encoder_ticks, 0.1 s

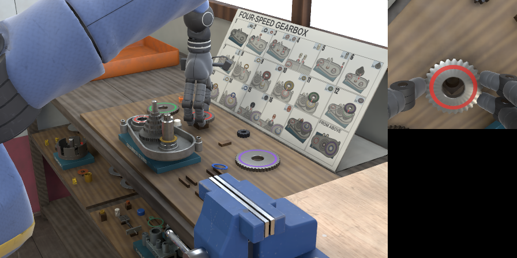R joints 116 24 -121 104 -65 18 -35, 761 -85 51, 0 0 -100, -93 -38 0, 65, tips 0 -44 173, 15 43 175, -15 43 175. Torso joints 549. Base. Camera -299 -922 597, 71 58 -40, 62 -78 -2
3367,2319,670,3227,1306,2254,1651,65,0,-44,173,15,43,175,-15,43,175,549,0,0,2048

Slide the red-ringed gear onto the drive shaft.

3410,2340,687,3267,1284,2283,1689,50,0,-32,171,15,34,172,-15,34,173,550,0,0,2048
